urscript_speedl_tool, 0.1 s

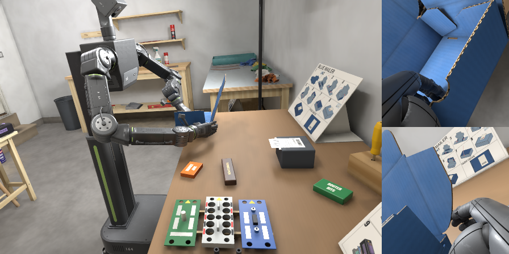R 24 419 1058, 6 19 98, 100 1 -6, 81, tips 13 -9 104, 17 90 104, 3 90 105, -10 90 102, -23 88 86. L -84 481 1233, -8 100 5, -85 -10 53, 74, tips 13 3 105, 17 -81 106, 3 -85 104, -10 -77 102, -24 -78 91. Base. Camera 1360, -4 38 93, 100 10 0

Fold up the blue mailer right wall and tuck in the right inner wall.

speedl(in_tool([0.061, -0.094, -0.010, -0.18, 0.09, 0.03]), a=5) # right
rq_move(0) # right
set_thumb([0.000, 0.000, 0.000]) # right
set_index([0.000, 0.000, 0.000]) # right
set_middle([0.000, 0.000, 0.000]) # right
set_ring([0.000, 0.000, 0.000]) # right
set_little([0.000, 0.000, 0.000]) # right
speedl(in_tool([0.000, 0.000, 0.000, 0.00, 0.00, 0.00]), a=5) # left
rq_move(29) # left
set_thumb([0.000, 0.000, 0.000]) # left
set_index([0.000, 0.000, 0.000]) # left
set_middle([0.000, 0.000, 0.000]) # left
set_ring([0.000, 0.000, 0.000]) # left
set_little([0.000, 0.000, 0.000]) # left
set_base([0.000, 0.000, 0.00])
